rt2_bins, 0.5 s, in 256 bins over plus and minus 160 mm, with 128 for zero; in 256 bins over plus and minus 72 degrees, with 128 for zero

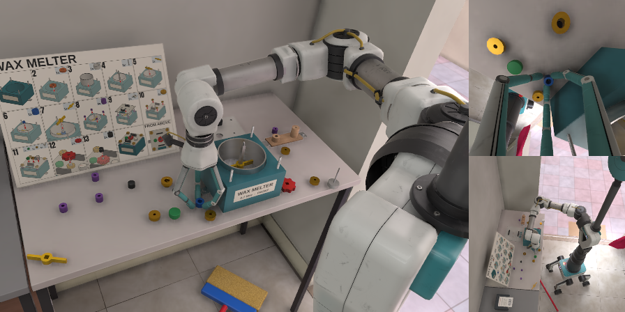R 464 -135 12, -2 -7 -100, -21 -98 7, 21, tips 0 -17 199, 15 8 199, -15 8 199. Base. Camera 0 390 753, 45 -63 -64, -74 -66 13

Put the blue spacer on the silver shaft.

0 128 128 128 128 128 128 253 128 132 127 123 126 126 134 125 126 128 128 128
